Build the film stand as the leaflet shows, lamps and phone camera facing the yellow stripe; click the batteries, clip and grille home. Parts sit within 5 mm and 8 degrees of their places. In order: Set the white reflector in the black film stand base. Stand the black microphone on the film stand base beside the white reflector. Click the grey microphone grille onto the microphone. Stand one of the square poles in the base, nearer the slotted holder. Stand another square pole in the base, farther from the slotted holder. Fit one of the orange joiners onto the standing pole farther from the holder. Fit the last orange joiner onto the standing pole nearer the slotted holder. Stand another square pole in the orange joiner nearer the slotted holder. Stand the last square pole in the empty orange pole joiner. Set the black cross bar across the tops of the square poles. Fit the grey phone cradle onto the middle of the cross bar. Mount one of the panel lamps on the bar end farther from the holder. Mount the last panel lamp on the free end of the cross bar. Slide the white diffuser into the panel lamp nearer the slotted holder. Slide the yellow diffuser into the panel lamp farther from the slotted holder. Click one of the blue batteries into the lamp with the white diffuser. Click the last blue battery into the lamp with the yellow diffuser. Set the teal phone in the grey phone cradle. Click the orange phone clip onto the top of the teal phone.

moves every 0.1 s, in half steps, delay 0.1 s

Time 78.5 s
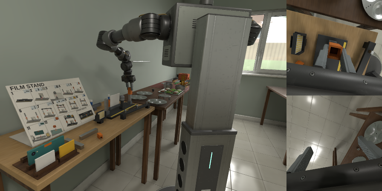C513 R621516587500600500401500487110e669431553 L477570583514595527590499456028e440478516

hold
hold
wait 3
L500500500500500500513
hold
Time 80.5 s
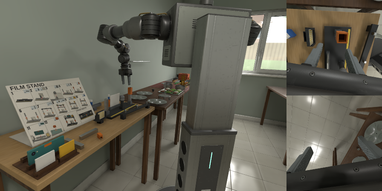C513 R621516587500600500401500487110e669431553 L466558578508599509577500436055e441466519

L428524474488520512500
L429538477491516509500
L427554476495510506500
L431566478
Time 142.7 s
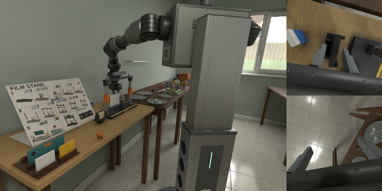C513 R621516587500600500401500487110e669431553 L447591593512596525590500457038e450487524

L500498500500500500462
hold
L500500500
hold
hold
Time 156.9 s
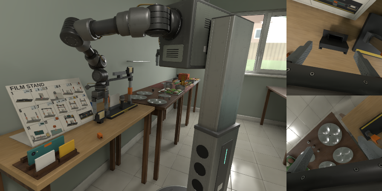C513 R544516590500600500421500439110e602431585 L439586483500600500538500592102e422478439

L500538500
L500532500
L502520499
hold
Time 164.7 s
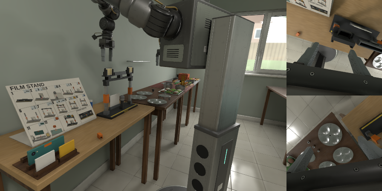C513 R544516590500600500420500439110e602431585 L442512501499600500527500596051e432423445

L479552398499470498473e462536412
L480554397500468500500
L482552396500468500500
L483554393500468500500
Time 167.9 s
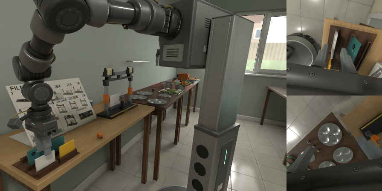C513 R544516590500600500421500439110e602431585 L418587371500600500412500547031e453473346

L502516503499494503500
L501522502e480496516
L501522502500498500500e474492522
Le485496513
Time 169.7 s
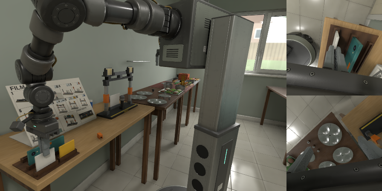C513 R544516590500600500421500439110e602431585 L418584371499600500410499544004e452471347

L507418510e533478470
L511418527e534486475
L523430547e515490487
L530446569e497492502
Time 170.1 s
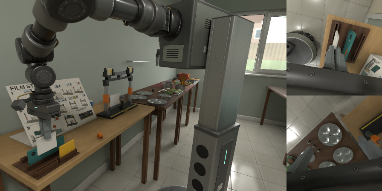C513 R544516590500600500420500439110e602430585 L422569378499600500410499544004e458467342

L540466584e480498514
L542472597e466502525
L546478602
L547478601
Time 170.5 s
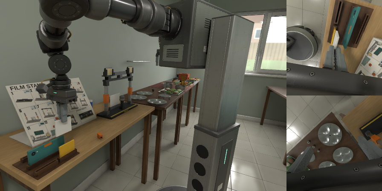C513 R544516590500600500420500439110e602431585 L429564395499600500410499544004e452467346

L547478601
L547480601
L546480599
L548478603
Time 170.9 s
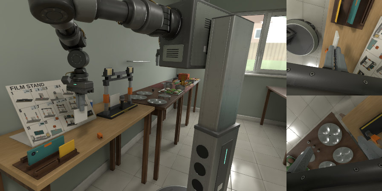C513 R544516590500600500421500439110e602431585 L440559418499600500410499544004e439467360

L546476602
L542474600e433496621
Re500500500 L534466600e442478627
L525458597e456458627
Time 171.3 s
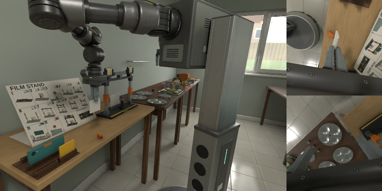C513 R544516590500600500421500439110e602431585 L447554437499600500410499544004e425466385

L516448594e468440619
L506442590e482424609
L500434592e493422599
L497432592e500428585
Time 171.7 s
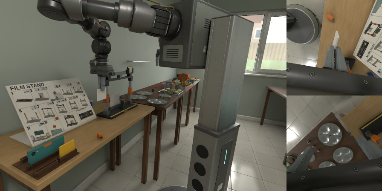C513 R544516590500600500421500439110e602431585 L449542456499600500410499544004e420452408

L497434592e508432579
L497434592e515426575
L496432593
L496432593
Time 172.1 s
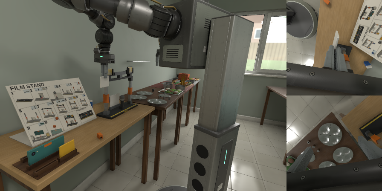C513 R544516590500600500421500439110e602431585 L448528475499600500410500544004e423437425

L497434592
L497434592e535436568
L497434592e542432568
L496434590e542446566
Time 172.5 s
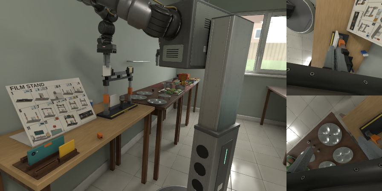C513 R544516590500600500421500439110e602431585 L447514494500600500410500544004e430425439

L499442588e537464564
L496452580e535474561
L495472564e528486551
L497490546
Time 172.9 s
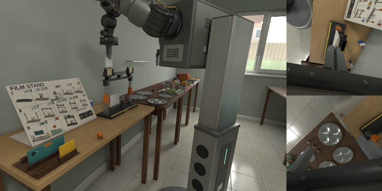C513 R544516590500600500420500439110e602431585 L447504512500600500410500544004e437420452

L498506526
L501512512
L499510503
hold
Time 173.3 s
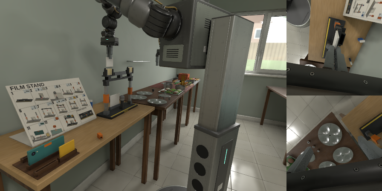C513 R544516590500600500421500439110e602431585 L447506514499600500410500544004e438421455

hold
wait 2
L500504500500498500500
L499508498
L499510498
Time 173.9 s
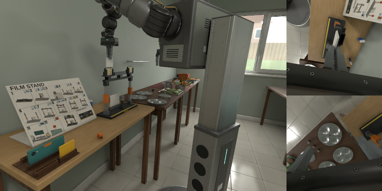C513 R544516590500600500421500439110e602431585 L447506514499600500410500543004e438421455

L500508500
L500508500
L500510500
L500510500
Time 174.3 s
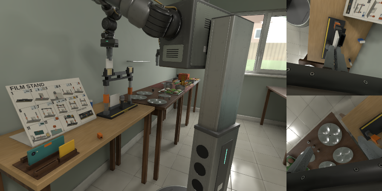C513 R544516590500600500421500439110e602431585 L447509514499600500410500543004e437423456

L500510500
L500512500
L502512499
L502510499
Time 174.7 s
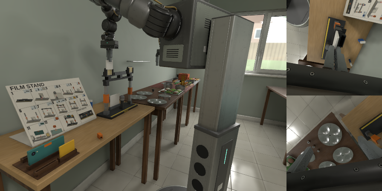C513 R544516590500600500421500439110e602431585 L447511514499600500410500543004e437424456

L500510500
L500510500
L500510500
L500510500
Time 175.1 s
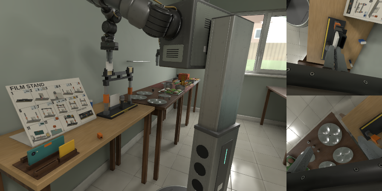C513 R544516590500600500421500439110e602431585 L447513514500600500410500543004e436425456

L499512498
L501512497
L502510499
L500510500
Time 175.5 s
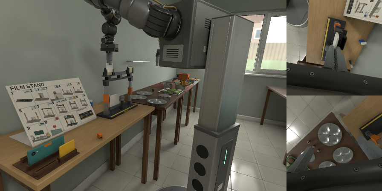C513 R544516590500600500421500439110e602431585 L447515514499600500410500543004e436427457

L500510500
L500510500
L500510500
L500512500
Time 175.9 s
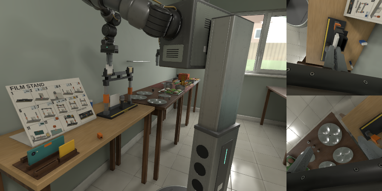C513 R544516590500600500421500439110e602431585 L447518514499600500410500543004e435428457

L500512500
L502510499
L502508499
hold
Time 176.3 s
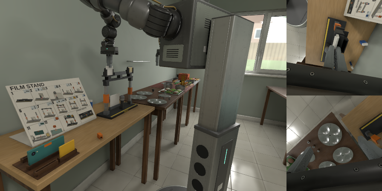C513 R544516590500600500421500439110e602431585 L447520514500600500410500543004e435430458

hold
L500500500
hold
hold
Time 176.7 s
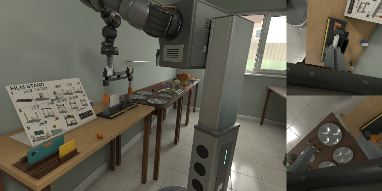C513 R544516590500600500421500439110e602431585 L447520514499600500410500543004e435430458

hold
L500500500500500500513
hold
hold
hold
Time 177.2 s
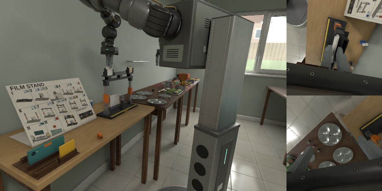C513 R544516590500600500421500439110e602431585 L447520514500600500410500543017e435430458

L500496500
L501486497
L499476491
L497468478
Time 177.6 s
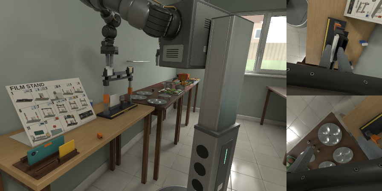C513 R544516590500600500421500439110e602431585 L446517513499600500410500543017e435428457

L495466457500500500514
L490470432
L485482411
L483494398
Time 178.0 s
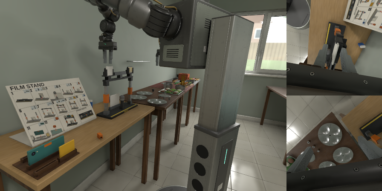C513 R544516590500600500421500439110e602431585 L445512501499600500410499543031e431425444

L484508392e476506400
L487522395
L486534401
L486548405
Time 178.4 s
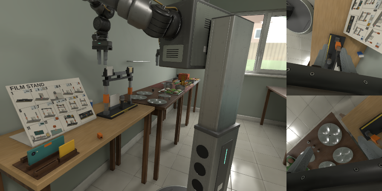C513 R544516590500600500421500439110e602431585 L441517477499600500410499543031e426429423

L486558408
L486564408
L487564410
L488566409
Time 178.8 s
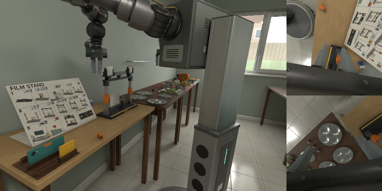C513 R544516590500600500420500439110e603431585 L439528461500600500410500543031e423441405

L487566410e505558412
L487566410500502500500e514558411
L487566410
L488564411
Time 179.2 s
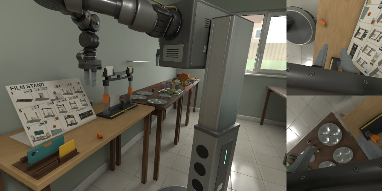C513 R544516590500600500420500439110e602431585 L436544440500600500410500544031e425454386

L487566410
L487566410
L488566409
Re500502500 L488564411e553536422
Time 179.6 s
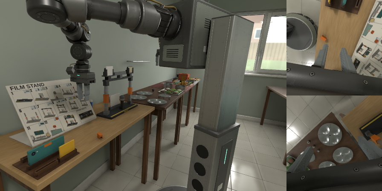C513 R544516590500600500421500439110e602431585 L433558421500600501410500544031e435468366

L487564410e550514435
L483570400
L484570402
L488568419e529494468
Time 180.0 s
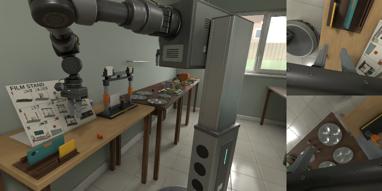C513 R544516590500600500420500439110e603431585 L430570405500600500410500544031e445470354

L489568427e513488487
L493564447e497490502
L493554466e486496515
L498540482e482498520
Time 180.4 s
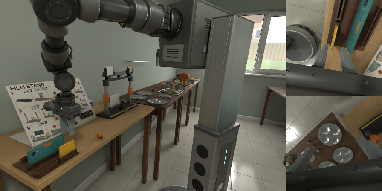C513 R544516590500600500420500439110e603431585 L429583392500600500410500544031e445468354

L498524494
L502510499
hold
hold
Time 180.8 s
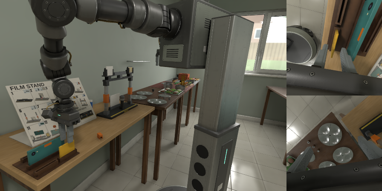C513 R544516590500600500421500439110e602431585 L428586392500600500410500544031e443468356

hold
hold
L498510501
L497518499499500498500
L499524498
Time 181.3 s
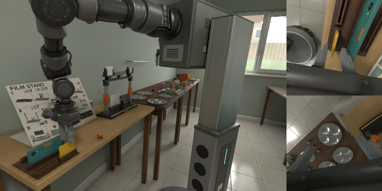C513 R544516590500600500421500439110e602431585 L428588392500600500410500544031e442469357

L500524500
L500516500
hold
hold
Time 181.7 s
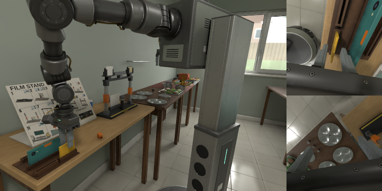C513 R544516590500600500421500439110e602431585 L428592392500600500410501544031e439470360

L502498499500500500469
hold
hold
hold
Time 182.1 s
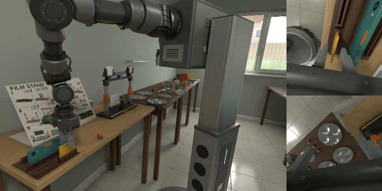C513 R544516590500600500421500439110e602431585 L428592391500600500410501544012e440470360

hold
hold
hold
hold
L500490500
